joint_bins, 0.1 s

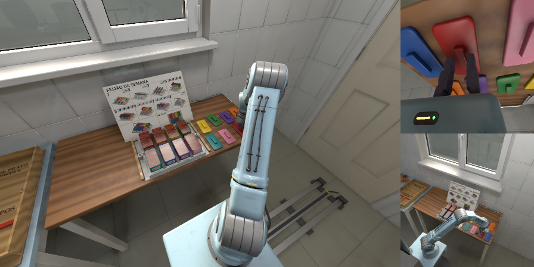R joints 42 45 2 94 -15 48 -50, 481 -362 32, 0 0 -100, 3 100 0, 21. Torso joints 471. Base. Camera 11 148 660, 61 -32 -72, -46 -89 0

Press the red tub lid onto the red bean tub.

128 129 128 128 128 128 128 69 128 128 128 128
